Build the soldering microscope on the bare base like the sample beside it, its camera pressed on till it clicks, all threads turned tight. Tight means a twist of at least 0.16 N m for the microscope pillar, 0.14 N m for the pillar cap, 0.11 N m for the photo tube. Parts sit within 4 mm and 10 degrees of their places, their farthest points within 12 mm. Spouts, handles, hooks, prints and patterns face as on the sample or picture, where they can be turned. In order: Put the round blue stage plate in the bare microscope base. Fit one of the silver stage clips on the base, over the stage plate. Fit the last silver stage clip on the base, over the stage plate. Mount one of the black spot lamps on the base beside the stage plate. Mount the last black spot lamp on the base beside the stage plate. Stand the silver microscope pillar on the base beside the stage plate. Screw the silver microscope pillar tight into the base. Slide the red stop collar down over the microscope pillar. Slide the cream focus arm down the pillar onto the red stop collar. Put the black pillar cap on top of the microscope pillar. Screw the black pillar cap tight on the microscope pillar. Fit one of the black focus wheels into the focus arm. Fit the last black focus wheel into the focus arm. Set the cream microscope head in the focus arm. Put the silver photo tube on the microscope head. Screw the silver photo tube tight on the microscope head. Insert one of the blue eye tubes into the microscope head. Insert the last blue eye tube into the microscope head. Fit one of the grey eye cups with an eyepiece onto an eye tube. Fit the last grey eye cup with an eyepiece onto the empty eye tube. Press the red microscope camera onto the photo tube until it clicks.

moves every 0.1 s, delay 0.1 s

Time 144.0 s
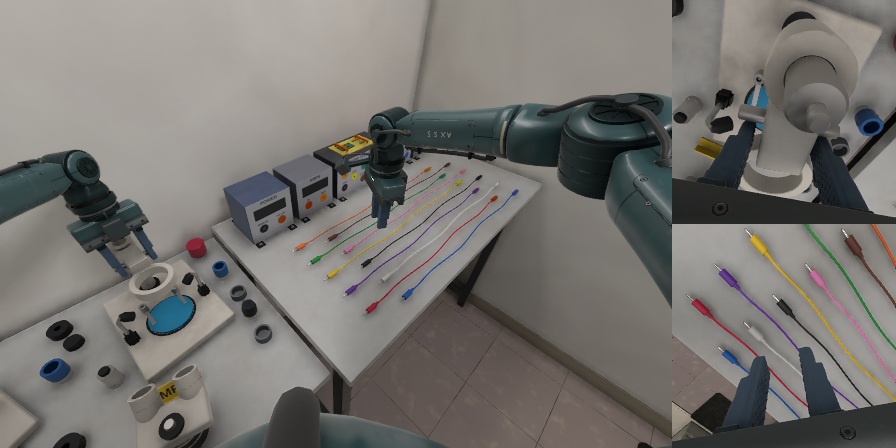C541 R523607373500600500476500597028e571533317 L397614352517598488563499578050e389547284

L495471501500499500500
L494466497500497502500
L491469487501495503500
L489481474501494503500
L486498463501494503500e469494461
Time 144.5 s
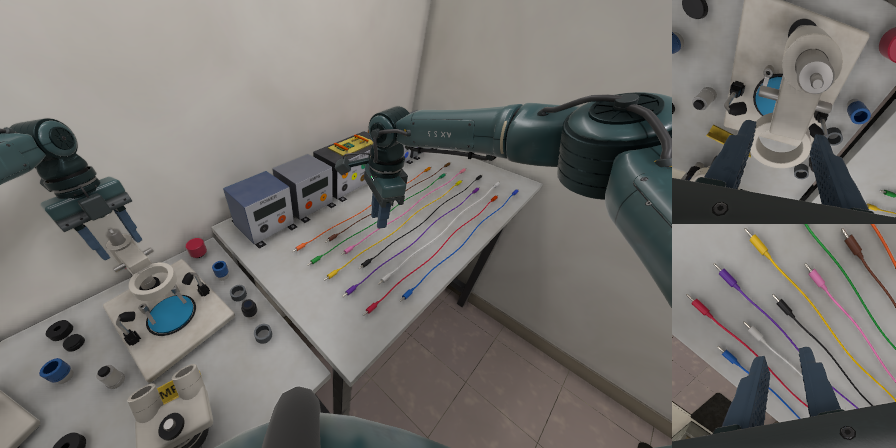C541 R523607373500600500476500597028e571533317 L393600349515598490559500581050e382541277

L483513459501494504500e471499457
L478525461502493504500e476503460
L474532467502493503500e482507464
L471535474502493503500
L468538480501493504500
